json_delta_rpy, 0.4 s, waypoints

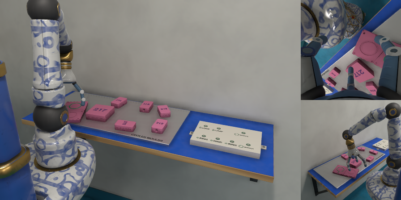R 291 128 96, -28 -12 -95, 93 20 -30, 125, tips 0 -70 147, 61 36 147, -61 35 147. Base. Camera -583 -606 584, 85 33 -40, 36 -93 0

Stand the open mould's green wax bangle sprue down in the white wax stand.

{"arm": {"position": {"x": 56.7, "y": 13.5, "z": 7.3}, "rotation": {"roll": -1.5, "pitch": -11.2, "yaw": -35.5}, "grip": 0.67, "thumb": {"thumb_x": 0.0, "thumb_y": 9.7, "thumb_z": -0.1}, "index": {"index_x": -15.8, "index_y": -9.4, "index_z": -0.1}, "middle": {"middle_x": 17.5, "middle_y": -9.6, "middle_z": -0.1}}}
